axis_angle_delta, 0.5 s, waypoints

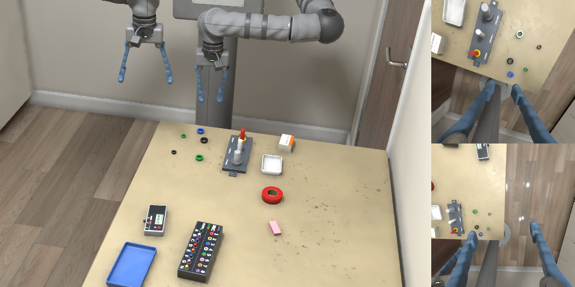R 567 -164 268, 0 0 -100, 11 -99 0, 124. L 416 14 134, 2 1 -100, 11 -99 -1, 40. Camera 2032 132 1083, -82 -5 -57, -9 99 5

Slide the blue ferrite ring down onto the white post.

right position: 0.0 0.0 0.0; rotation: 0.95 -0.30 0.07 0.1
left position: 0.7 -2.9 -9.3; rotation: -0.26 -0.97 0.02 1.4
